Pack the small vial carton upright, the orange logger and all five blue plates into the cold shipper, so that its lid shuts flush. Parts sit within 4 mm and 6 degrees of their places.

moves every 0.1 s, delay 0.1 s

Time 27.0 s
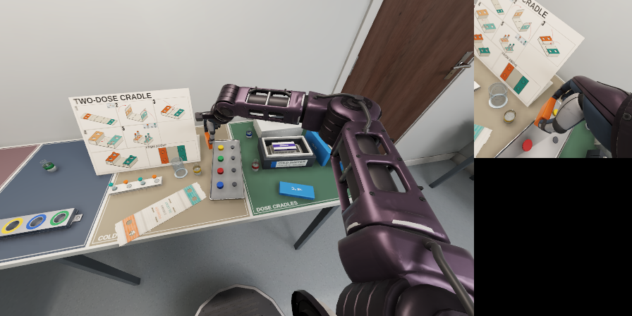C546 R475593364481598491460500592026t513511604i513562605m505538553r492535547l482535543e555547318

B514441431
B514445435
B513451441
B511460452
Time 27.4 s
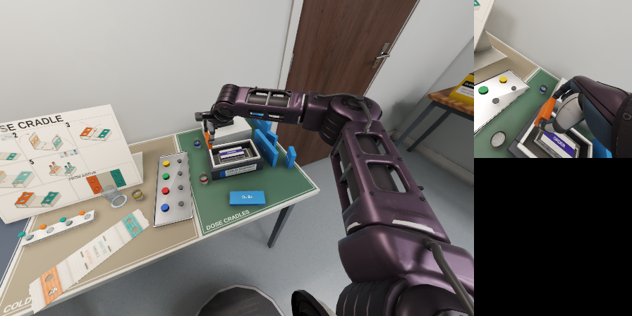C546 R475593364480598491460500592026t513511604i513562605m505538553r492535547l482535543e554547318

B508471466
B505482479
hold
hold
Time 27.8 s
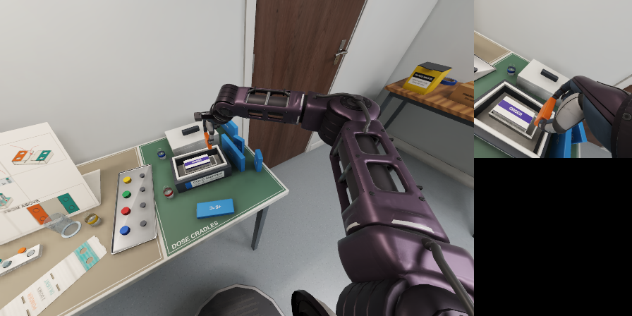C546 R474593364480598491460500592026t513511604i513562605m505538553r492535547l482535543e553547317

hold
hold
hold
hold
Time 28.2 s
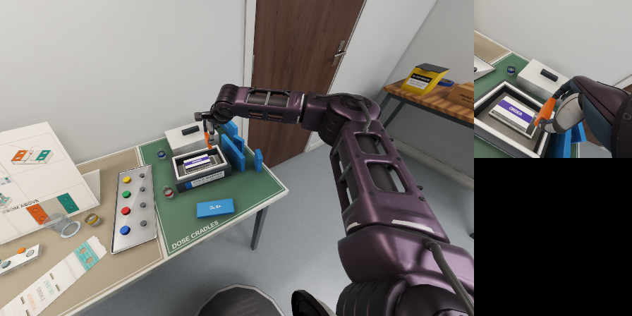C546 R475593364481598491460500592026t513511604i513562605m505538553r492535547l482535543e555547318

hold
hold
R500507499
R500516500500501500500
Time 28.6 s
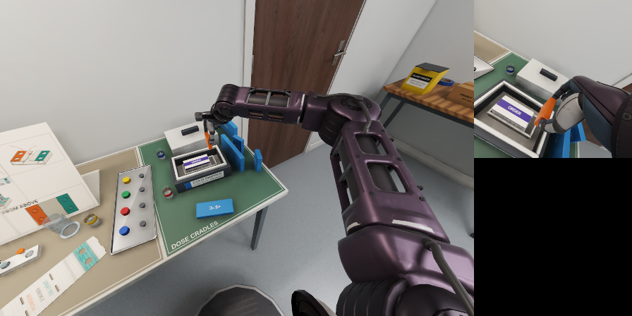C546 R475593364481598491460500592026t513511604i513562605m505538553r492535547l482535543e555547318

R501525501
R500528501500501501500
R500525500500501501500
R500519500
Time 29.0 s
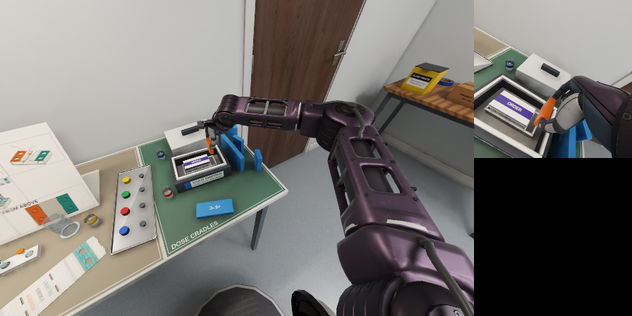C546 R475602365480598491461500592026t513511604i513562605m505538553r492535547l482535543e554552318

R500510500500501500500
R500504499
R499501499
hold
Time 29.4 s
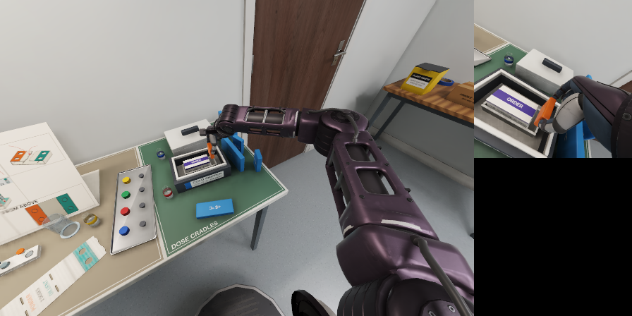C546 R475607365479597491462500593026t513511604i513562605m505538553r492535547l482535543e554555318

hold
hold
R499500498501500499500
R498502497502499498500
R498507498
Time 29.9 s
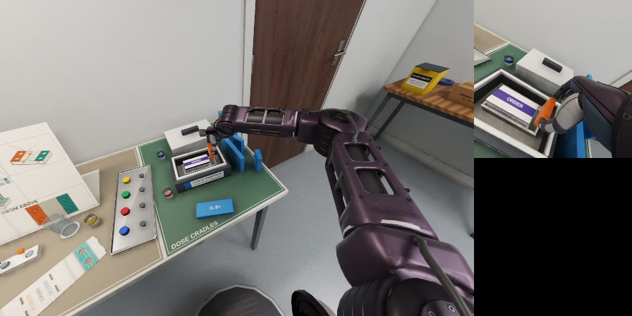C546 R475607365480598492462500593026t513511604i513562605m505538553r492535547l482535543e554555318

R498513498
R499517499
R499517499e498506500
R499517499
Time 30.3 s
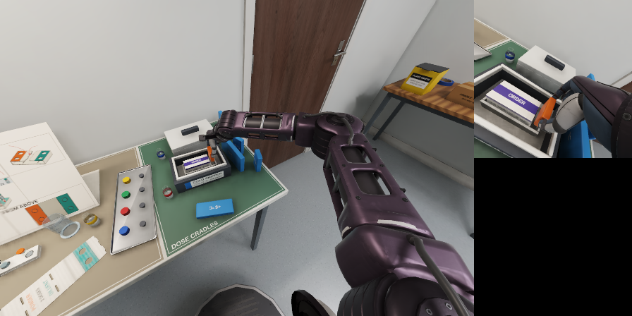C546 R475612365481598493462500592026t513511604i513562605m505538553r492535547l482535543e553557318

R499516499
R500516499
R500514499
R500509499
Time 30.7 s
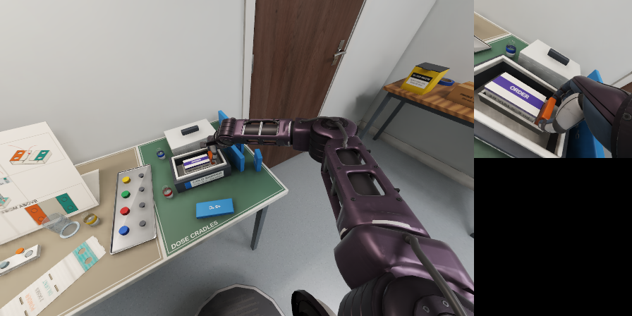C546 R475619365481598493462500592026t513511604i513562605m505538553r492535547l482535543e552561318

R499504499
hold
hold
hold
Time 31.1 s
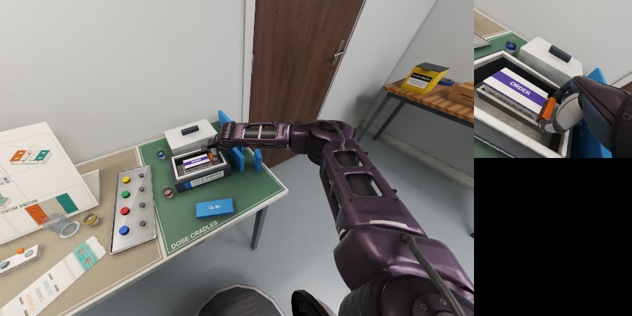C546 R475620365481598493462500592028t513510604i513564606m505538553r492535547l482535543e552561318

R499500499t501509499i501491498
R499499499t500501500i500500501
Rt500498500i500502500
R499497498t500496500i500504500
R500488498t500493500i500509500m500499502r500500501l500500501
R501476499501499500500i500510500m500499506r500499505l501498502
R506463499503495502500t500498500i500506500m500498506r500499504l500498504
R512456499505490503500m500499506l500499503e525476495
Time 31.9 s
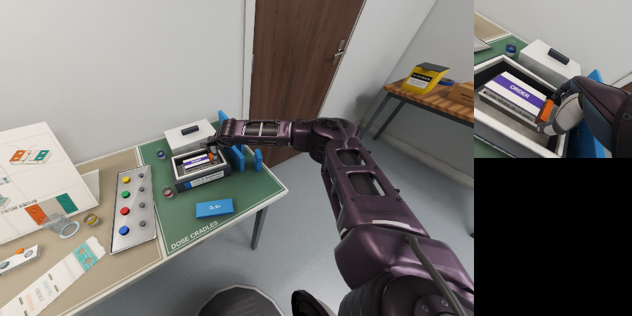C546 R475615365481598493461499592038t513504605i513573606m505537556r492535550l482534544e554558318

R519452498507486505500m500500504r500500502l500500502
R522454498508484505500l500500501
R523455498510482504500t499501500m500501502l500500501
R522457498511482504500r500500502l500500501
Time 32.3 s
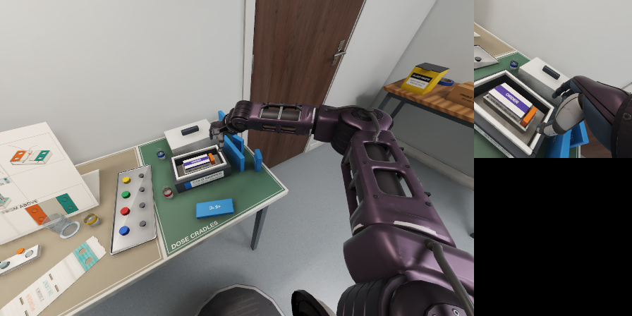C546 R481599365476597498447489584037t513505604i513573606m505536561r492534552l482533547e564551315

R522464497511483503500m500500501l500500501
R522472497512483502500r500499503l501500503
R521486497513483500500
R521498498513483499500
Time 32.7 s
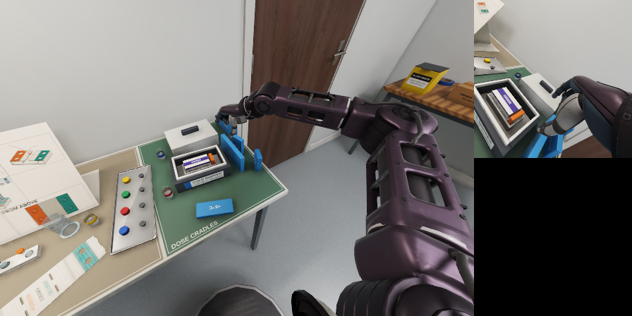C546 R490585364472596507430475567037t512505604i513573606m505537563r492534554l482533548e575548310

R521510498513484497500
R521517498514484496500
R521519498514484495500
R520519497513485494500
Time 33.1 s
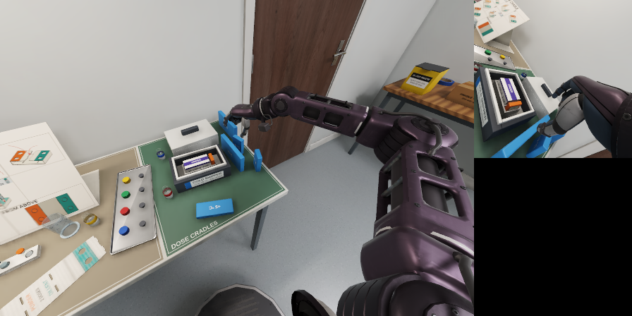C546 R500588364472594519415467541037t512505604i513573606m505537563r492533556l482533550e583554305

R520519498513485493500
R519519497513485492500
R519519498512486490500
R519518498512486489500
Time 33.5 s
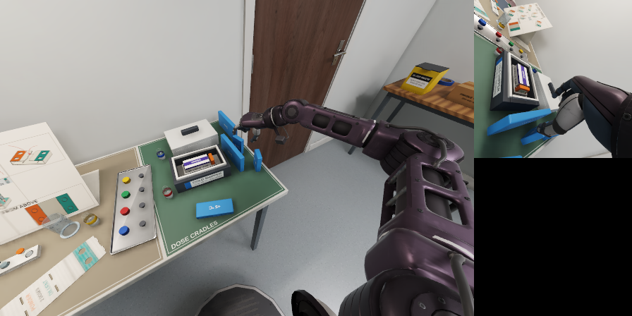C546 R508595364476592530406470517037t512505604i513573606m505537563r492533556l482533550e587559301

R519518498511486488500e505502495
R518518497510487487500
R517517498509488486500
R516516498509488486500
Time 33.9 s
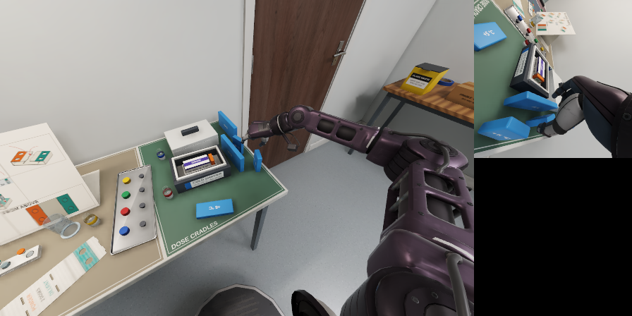C546 R515602364483591539402482499037t512505604i513573606m505537563r492533556l482533550e588560300

R513512498507490489500
R510509498505493492500
R505505499
hold
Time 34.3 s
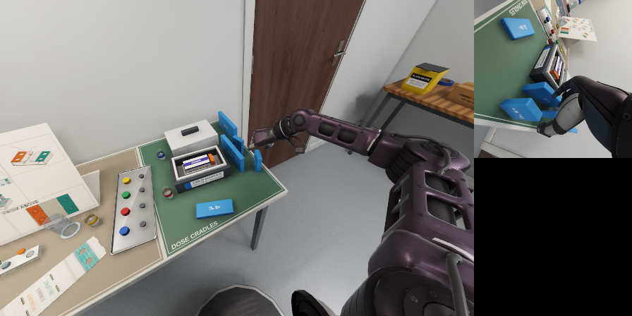C546 R521608364491589546401498484037t512505604i513573606m505537563r492533556l482533550e589560299

hold
R499499499
hold
Ri500501500
Rt500496500i501505500m499501509
Rt500491500i504511500m499512529
Rt500486499i505513499m499531539
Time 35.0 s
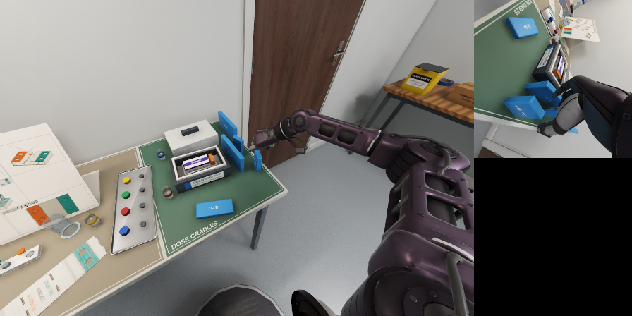C546 R521608364492588546401500483038t512505604i513575606m505536564r492533556l482533550e589561299

Rt500487499i506510499m501549533
Ri504506499m501542516
Rm501526502
Rm500510499
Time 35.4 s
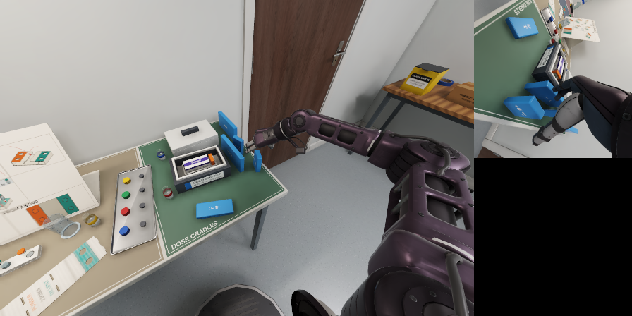C546 R521608364492588546401500483081t512490603i520589604m505584607r492533556l482533550e589561299

hold
hold
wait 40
R499502499t500512502i500493501m500493500
R499504499t500517502i500488501m500488500
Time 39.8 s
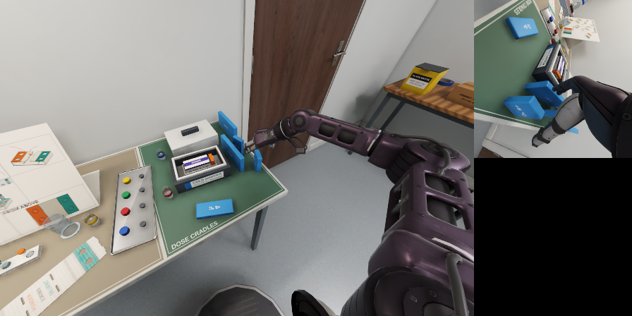C546 R521608364492588546401500483081t512489603i520588605m505590605r492533556l482533550e589561299

R499505499t500515501i500489500m500489500
R499505499t500510500m500489500
R499505499500499499500t500510500i500494499m500488500
R499506499t500512500i500489500m500488500
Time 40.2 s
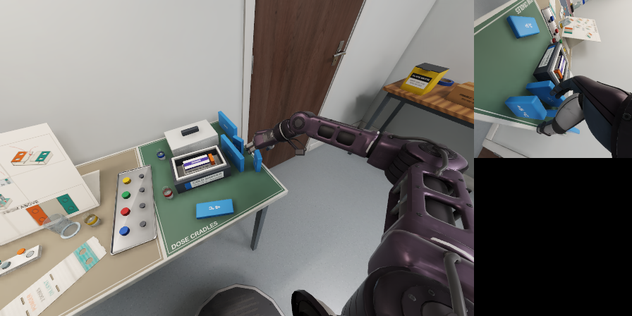C546 R521610364492588546401500483056t512507605i520575605m505575606r492533556l482533550e589562300

R499508499t500506500i500488500m500488500
R499511499t500503500i500490500m500495500
R499513499t500503500m500495500
R499513499t500504499i500498499m500498499l500500499
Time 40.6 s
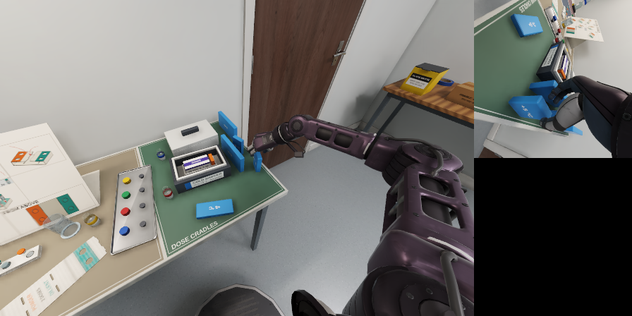C546 R521613364492588546402500483036t512515605i520563606m505563606r492533556l482533550e588563300

R499509499t500503500i500499500m500498500
R499505499t501505499i500497499m500497499
Rt500501500i500501500m501500500
Rt500499500i500501500l500500501
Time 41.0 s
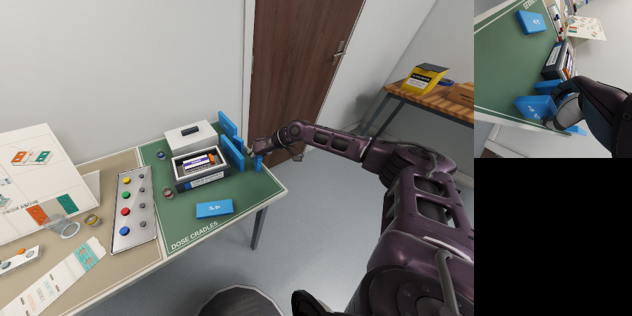C546 R521617364492588546402500483029t513519605i520560605m505561605r492533556l482533550e588564300

Ri500501500m500501500
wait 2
Rt500505500i500496500m500496500
hold
Rt500505500m500496500
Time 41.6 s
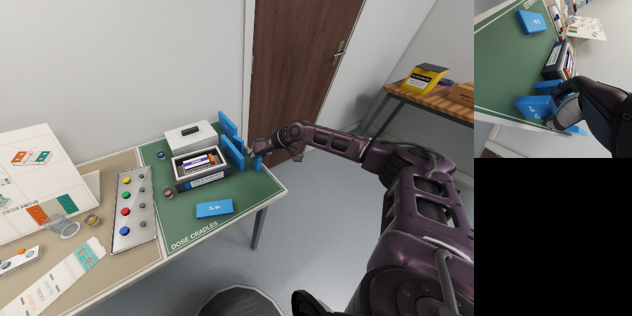C546 R521618364492588546402500483024t513521605i520558605m505558605r492533556l482533550e588565300

Rt500505500i500497500m500496500
Rt500504500i500497500m500496500
Rt500504500i500497500m500496500
R499500499t500499500i500496500m500500501
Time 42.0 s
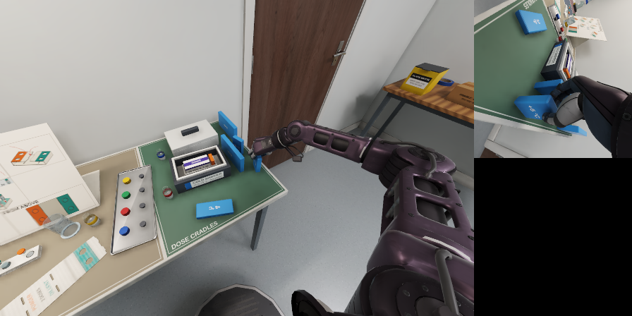C546 R521617364492588546402500483018t513525605i520555605m505555605r492533556l482533550e588565300

Rt500504499i500499500m500499500l500500499
Rt501511497i499497499m500496498r500501498l500500498
Rt502518494i499495498m500493496r500500497
R499493499i499494498m500493497l501500498
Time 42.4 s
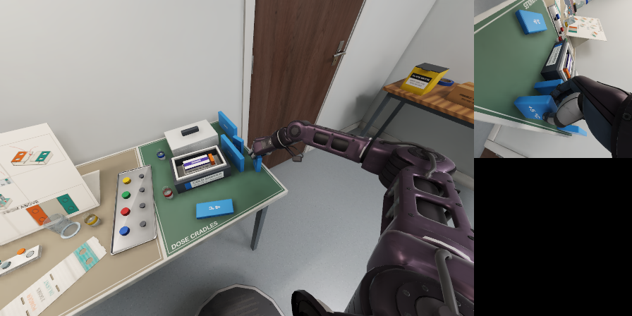C546 R521618364492588546402500483016t513526604i520555605m505554605r492534554l482533549e588565300

R499482499t502516495i499493498m499492497r500500498l501500498
R498467499i499492498r500500498
R496456498r500500498l500500498e503481501
R491451497t501515495m500492497r500500498l500500498e501479502
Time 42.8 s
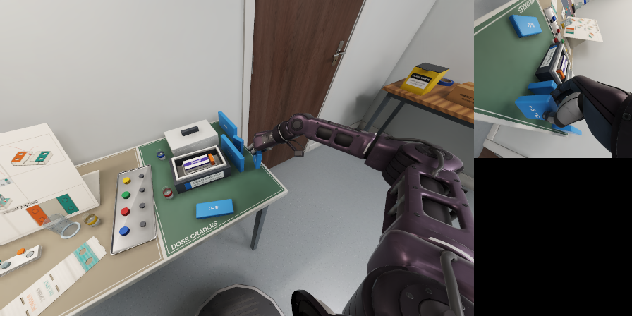C546 R520607364492588546402500483015t513527604i520555605m505554605r492533551l483533547e589560300

R484450496500499500500e496479506
R471456494500497500500r500500498l500500498
R458467492500496500500
R448478491500495500500
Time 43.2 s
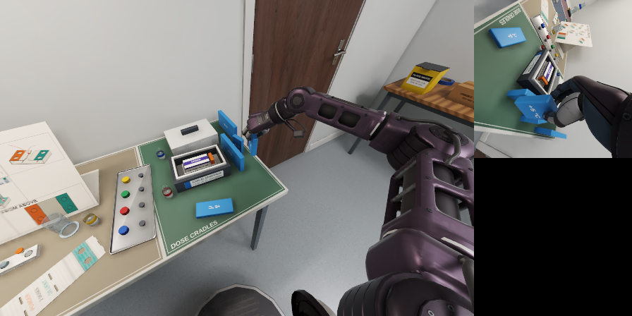C546 R510589362491588546402500480015t513527604i520555605m505554605r492533549l482533545e584552304

R443484490500495500500r499501499l500501499
R442488489500495500500
R441489488501495501500e463493520
R441492488501494501500e461493518
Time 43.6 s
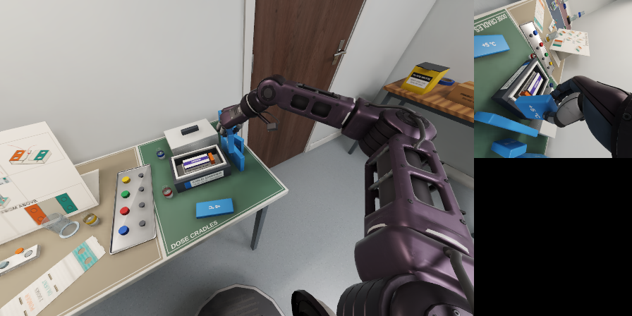C546 R488584358488588545404500473015t513527604i520555605m505554605r491534548l482534544e571550312

R441497489500494501500r500501499l500501499e457495517
R441506489500495500500e454499515
R443512489500495500500
R446519489501495500500
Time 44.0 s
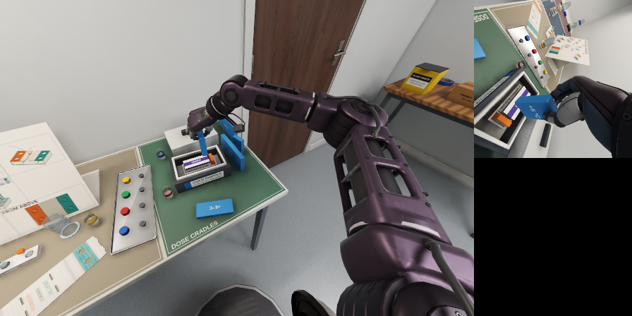C546 R466586354485589544406500466015t513527604i520555605m505554605r492535547l482535543e554549318

R448522490501495501500
R456521491500496500500
R467517493500497500500
R479510495
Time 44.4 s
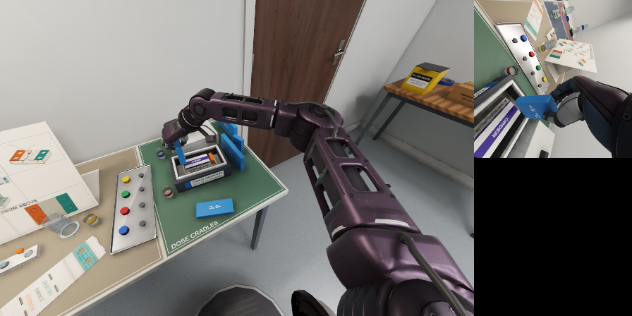C546 R449593351482589543408500461015t513527604i520555605m505554605r492535547l482535543e541553320

R490505497
hold
hold
hold
hold
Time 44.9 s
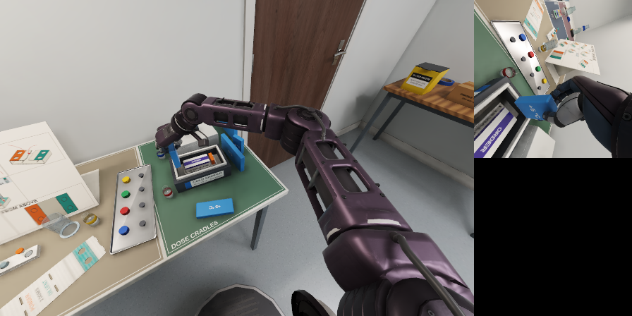C546 R445595351482588543408500460015t513527604i520555605m505554605r492535547l482535543e536555320

R499504499499499499500
R499510499498499498500
R499515499e495503500
R500516499e498504500
